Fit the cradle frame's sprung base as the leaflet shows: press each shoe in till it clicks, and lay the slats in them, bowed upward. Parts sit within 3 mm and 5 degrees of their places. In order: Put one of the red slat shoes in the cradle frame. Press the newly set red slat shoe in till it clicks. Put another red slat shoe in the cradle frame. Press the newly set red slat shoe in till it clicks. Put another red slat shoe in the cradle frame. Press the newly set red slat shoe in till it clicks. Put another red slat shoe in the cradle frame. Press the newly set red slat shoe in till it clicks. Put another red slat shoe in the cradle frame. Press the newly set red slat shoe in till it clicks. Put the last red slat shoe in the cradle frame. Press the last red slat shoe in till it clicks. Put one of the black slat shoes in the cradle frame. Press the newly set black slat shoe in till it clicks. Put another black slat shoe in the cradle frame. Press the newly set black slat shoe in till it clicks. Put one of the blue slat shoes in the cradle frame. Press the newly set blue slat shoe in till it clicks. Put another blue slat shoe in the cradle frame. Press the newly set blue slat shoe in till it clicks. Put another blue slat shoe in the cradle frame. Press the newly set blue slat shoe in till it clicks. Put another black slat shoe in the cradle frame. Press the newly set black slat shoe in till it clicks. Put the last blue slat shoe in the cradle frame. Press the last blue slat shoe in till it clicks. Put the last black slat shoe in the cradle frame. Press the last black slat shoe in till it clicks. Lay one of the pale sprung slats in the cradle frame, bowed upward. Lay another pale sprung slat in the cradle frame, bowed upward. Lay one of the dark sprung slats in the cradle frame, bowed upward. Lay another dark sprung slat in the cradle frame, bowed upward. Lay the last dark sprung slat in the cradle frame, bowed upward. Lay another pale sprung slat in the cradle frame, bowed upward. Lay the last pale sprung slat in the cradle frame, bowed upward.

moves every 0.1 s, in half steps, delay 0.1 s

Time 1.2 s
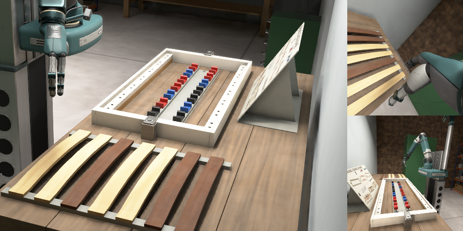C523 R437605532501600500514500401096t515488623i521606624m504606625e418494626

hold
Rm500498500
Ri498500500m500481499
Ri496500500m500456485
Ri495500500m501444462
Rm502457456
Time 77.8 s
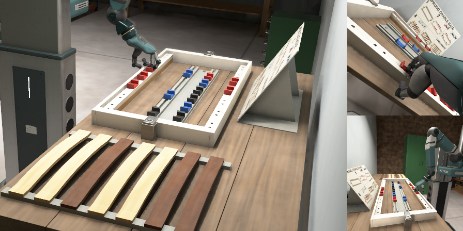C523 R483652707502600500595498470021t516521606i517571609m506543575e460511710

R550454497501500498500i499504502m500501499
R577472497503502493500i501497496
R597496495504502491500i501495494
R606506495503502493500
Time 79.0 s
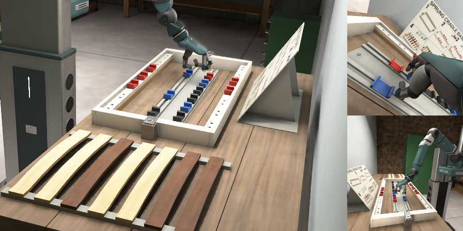C523 R538649702508600504595494471022t516521606i517573607m506544574e467520714

R534502494
R514502498
hold
hold
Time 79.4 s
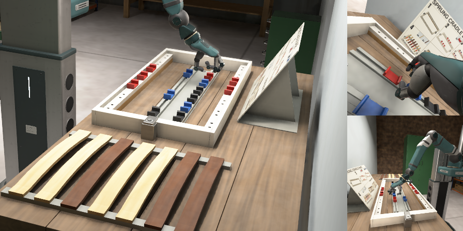C523 R544650701508600503596493472022t516521606i517573607m506544574e469523714

hold
R498512499
R498524499
R500530500
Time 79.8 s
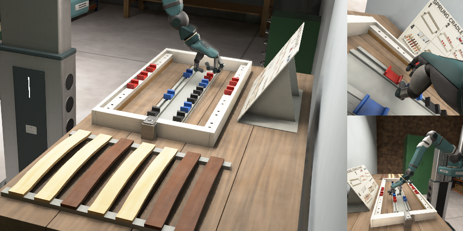C523 R544652701508600503596493472022t516521606i517573607m506544574e469525713

R500528500t501505500i501495500
R500518500
R500510500
Ri500495500
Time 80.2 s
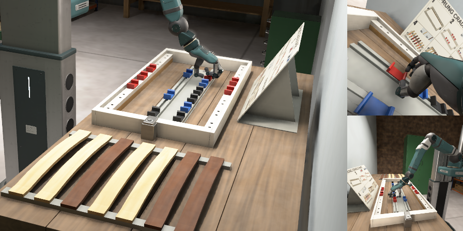C523 R544656701508600503596493472016t517525606i517568607m506544574e471528713

Rt500501500
Rt500502500i500495500
Rt500499500i500499500
Rt500501499i500498499m500500499
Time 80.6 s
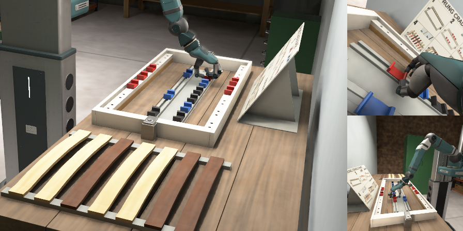C523 R544656701508600503596493472013t517526607i517565608m506544574e471528713

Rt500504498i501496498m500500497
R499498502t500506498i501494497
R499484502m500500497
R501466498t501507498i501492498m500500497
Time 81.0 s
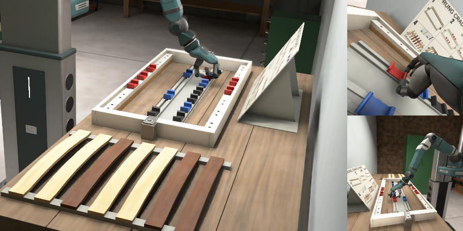C523 R544655701508600503596493472012t517527606i518564607m506544571e470527713

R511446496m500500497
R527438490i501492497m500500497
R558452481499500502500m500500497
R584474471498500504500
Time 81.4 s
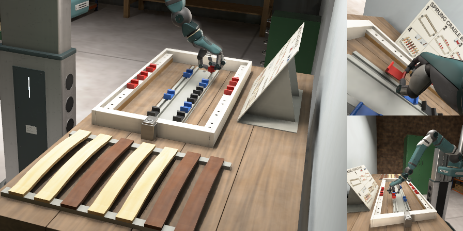C523 R550644699508600503596493472011t518528607i518564608m506544567e468522713

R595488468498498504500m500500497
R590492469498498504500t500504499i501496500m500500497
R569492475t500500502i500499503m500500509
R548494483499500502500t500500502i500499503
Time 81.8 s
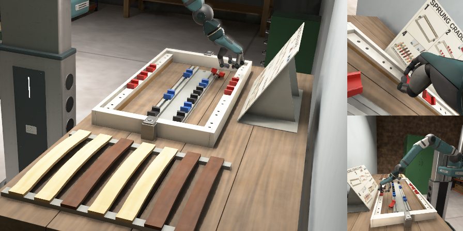C523 R567642693505600502596496473000t518535605i519556606m506544566e472532712

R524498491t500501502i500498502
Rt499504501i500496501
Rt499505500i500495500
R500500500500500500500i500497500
